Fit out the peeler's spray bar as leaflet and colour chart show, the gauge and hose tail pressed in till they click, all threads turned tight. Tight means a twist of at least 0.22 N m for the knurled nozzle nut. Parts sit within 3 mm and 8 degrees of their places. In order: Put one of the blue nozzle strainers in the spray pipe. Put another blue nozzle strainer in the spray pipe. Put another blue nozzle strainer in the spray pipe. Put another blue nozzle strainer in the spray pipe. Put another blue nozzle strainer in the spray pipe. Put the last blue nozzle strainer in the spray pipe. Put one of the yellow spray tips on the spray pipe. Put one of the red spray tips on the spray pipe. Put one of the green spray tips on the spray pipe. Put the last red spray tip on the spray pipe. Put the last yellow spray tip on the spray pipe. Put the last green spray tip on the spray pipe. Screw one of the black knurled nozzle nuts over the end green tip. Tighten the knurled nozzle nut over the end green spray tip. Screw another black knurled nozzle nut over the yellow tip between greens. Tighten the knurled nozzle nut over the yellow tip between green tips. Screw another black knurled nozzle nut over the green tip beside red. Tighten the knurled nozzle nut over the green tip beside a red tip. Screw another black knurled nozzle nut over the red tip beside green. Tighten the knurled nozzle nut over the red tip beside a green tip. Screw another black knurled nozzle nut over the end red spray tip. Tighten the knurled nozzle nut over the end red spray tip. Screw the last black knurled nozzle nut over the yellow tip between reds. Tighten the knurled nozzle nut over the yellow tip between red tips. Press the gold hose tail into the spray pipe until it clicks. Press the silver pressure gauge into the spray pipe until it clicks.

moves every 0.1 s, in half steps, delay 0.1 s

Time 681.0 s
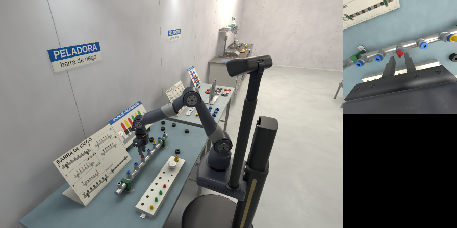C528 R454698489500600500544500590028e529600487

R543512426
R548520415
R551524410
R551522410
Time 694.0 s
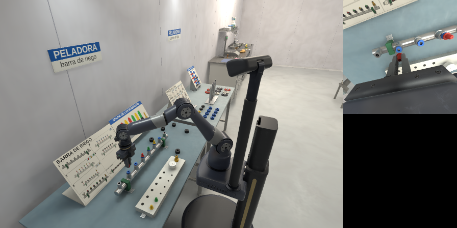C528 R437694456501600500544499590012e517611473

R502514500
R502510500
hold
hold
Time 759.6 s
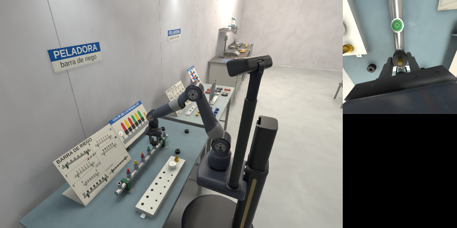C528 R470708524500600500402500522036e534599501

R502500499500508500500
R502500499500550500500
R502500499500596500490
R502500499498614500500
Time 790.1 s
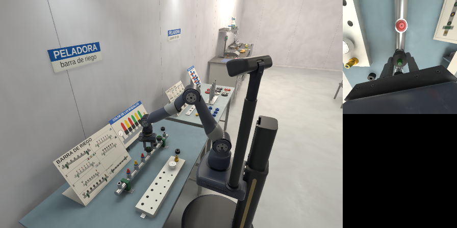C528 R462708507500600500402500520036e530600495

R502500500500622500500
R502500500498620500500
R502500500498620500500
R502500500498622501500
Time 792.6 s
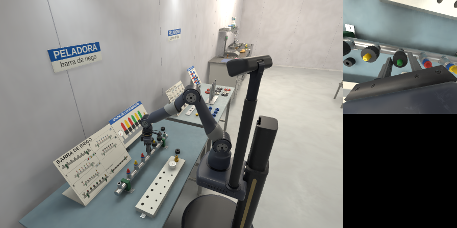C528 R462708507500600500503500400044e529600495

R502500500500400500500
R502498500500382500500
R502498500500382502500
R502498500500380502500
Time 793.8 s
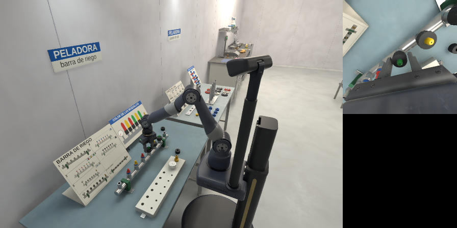C528 R462708507500600500567500574044e530600495

R502498500502380500500
R502498500502378500500
R502500500502380500500
R502500500500380500500
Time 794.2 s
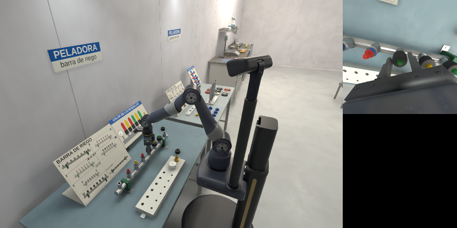C528 R462708507500600500484500599044e530600495

R502498500500378500500
R501498502502382500500
R502498500502386500500
R502498500500414500500
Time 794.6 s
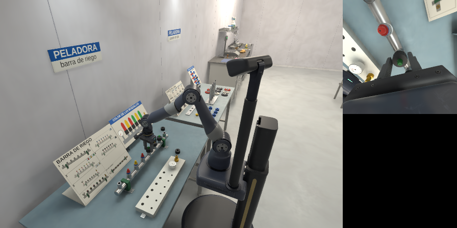C528 R462708507500600500413500549044e529600495

R502498500500446500484
R502500500500476500500
hold
R504500501500500500500
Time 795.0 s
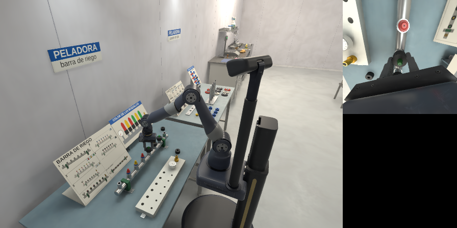C528 R462708507500600500400500506036e529600495

R504500501500508500500
R504500501500550500492
R504500501500594500500
R502500500500616500500
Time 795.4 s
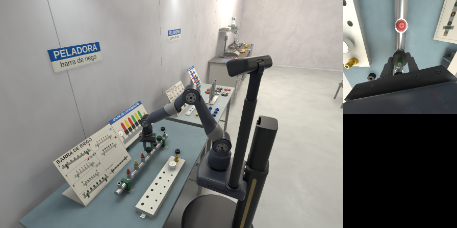C528 R462708507500600500402500521035e529600495

R502500500498618500500
R502500500498620501500
R502500500500620502500
R502500500498620500500
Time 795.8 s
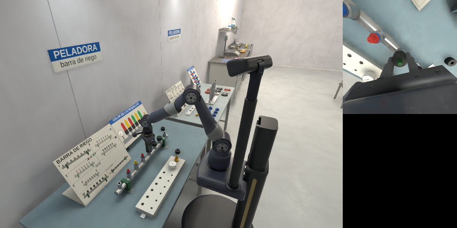C528 R462708507500600500464500593035e529600494

R502500500498620500500
R502500500498618501500
R502500500498620501500
R501500502498622501500
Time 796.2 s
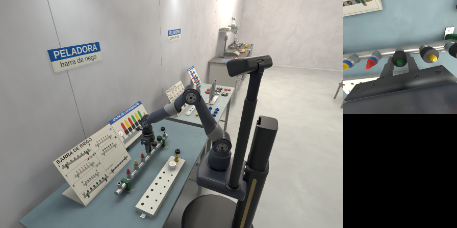C528 R462708507500600501540499592035e529600494

R501500502498620501500
R501500502498620501500
R503500503498622501500
R503500503500622502500
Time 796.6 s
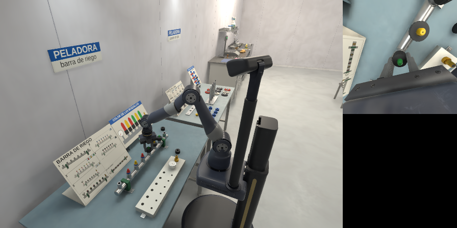C528 R462708506501600500599499515035e529601495

R503500503500620502500
R503500503500620502500
R503500503500620502500
R503500503500620502500
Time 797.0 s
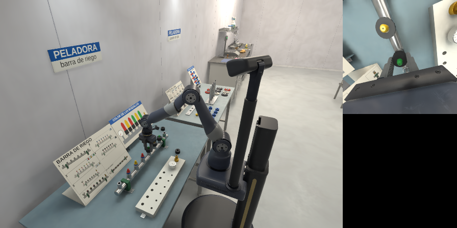C528 R461708507501600500580499440035e529601495

R503500503500612502500
R504500501500586500500
R504500501500554500510
R504500501500524500509
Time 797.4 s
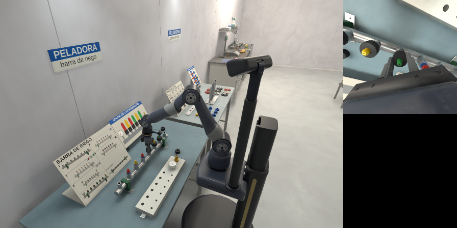C528 R461708507500600500509500400036e529601495

hold
R502498500500502500500
hold
hold
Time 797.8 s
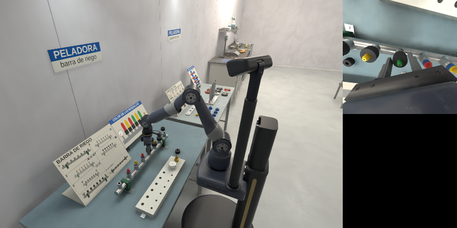C528 R462708507500600500503500400044e529601495

R502498500500450500500
R502498500500400500500
R502498500500380502500
R501498502500380502500
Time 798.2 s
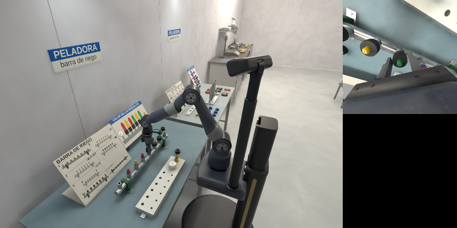C528 R462708507501600500537500407044e529601495

R503498503502380500500
R502500500502378500500
R502500499500382500500
R502500500500382500500
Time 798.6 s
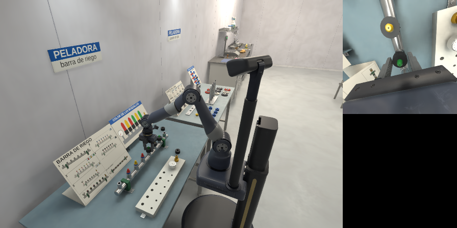C528 R462708507500600500596500472044e529600495

R502498500502380500500
R502498500502380500500
R502498500500382500500
R502500500500382500500
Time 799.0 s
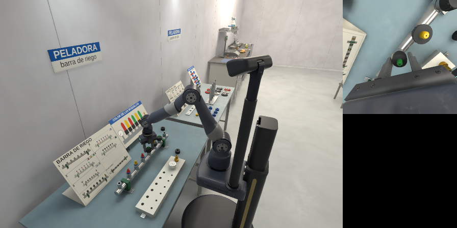C528 R462708507500600500576500565044e529600495

R502500500502382500500
R502498500502382500500
R502498500500380500500
R502498500500380500500
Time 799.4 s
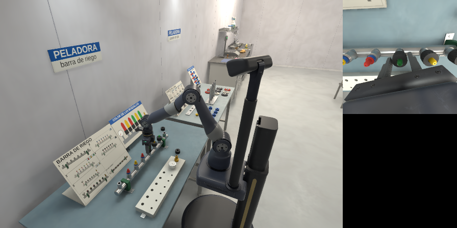C528 R462708507500600500508500600044e529600495

R502498500502382500500
R502498500502380500500
R502500500500382500500
R501500502500382500500
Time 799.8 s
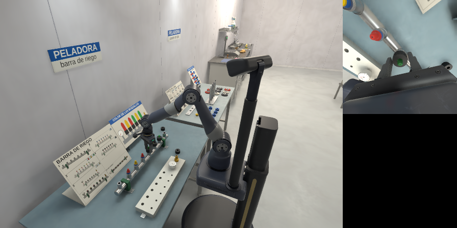C528 R462708507500600500427500568044e529600495

R501498502502382500500
R502498500502386500500
R502498499500414500500
R502498500500446500484
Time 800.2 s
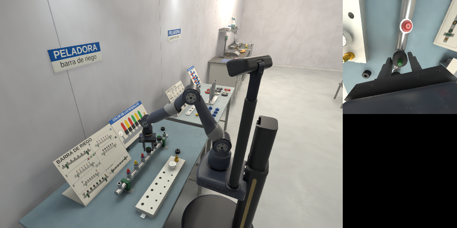C528 R462708507500600500401500489044e529601495

R502498500500476502500
hold
R504500501500500500500
R504500501500508500500
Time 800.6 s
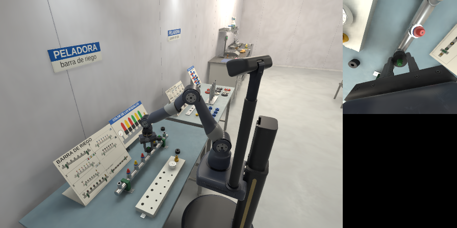C528 R462708507500600500407500464036e529601495

R504500501500550500500
R504500501500596500490
R504500501498616500500
R504500501498620500500
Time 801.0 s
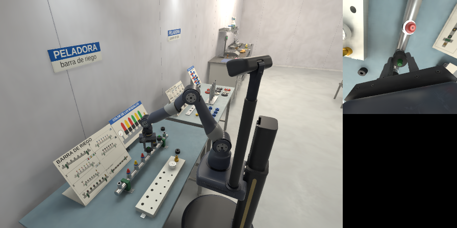C528 R462708507500600500400500500036e529600495

R504500501498620500500
R504500501498622500500
R504500501498622500500
R504500501498622500500
